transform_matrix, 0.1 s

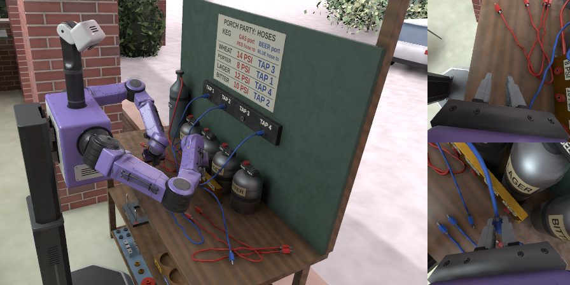R 515 -138 143, 37 26 -89, 83 -53 19, 18. L 362 71 110, 4 57 -82, 100 -6 0, 31. Base. Camera -166 -1292 984, 48 75 -45, 86 -50 8
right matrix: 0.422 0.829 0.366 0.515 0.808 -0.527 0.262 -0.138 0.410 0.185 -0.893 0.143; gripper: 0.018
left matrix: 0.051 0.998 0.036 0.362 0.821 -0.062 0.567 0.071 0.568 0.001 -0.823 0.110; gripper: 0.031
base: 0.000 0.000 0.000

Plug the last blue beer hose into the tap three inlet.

right matrix: 0.431 0.698 0.571 0.516 0.630 -0.686 0.364 -0.186 0.646 0.203 -0.736 0.215; gripper: 0.000
left matrix: 0.052 0.998 0.033 0.362 0.906 -0.061 0.419 0.028 0.421 0.008 -0.907 0.094
